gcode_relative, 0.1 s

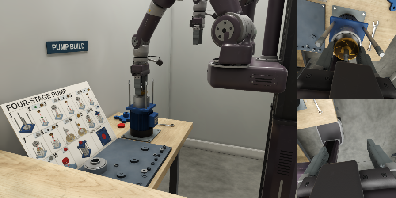R 287 -295 1155, 1 0 -100, 6 -100 0, 94. L 455 52 941, -1 0 -100, 5 -100 0, 56. Base. Camera -24 996 1180, 41 -88 -26, -91 -42 0

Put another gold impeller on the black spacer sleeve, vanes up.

T2 G91 G1 X0.3 Y0.2 Z0.0 A0.0 B0.0 C0.0 S66.5
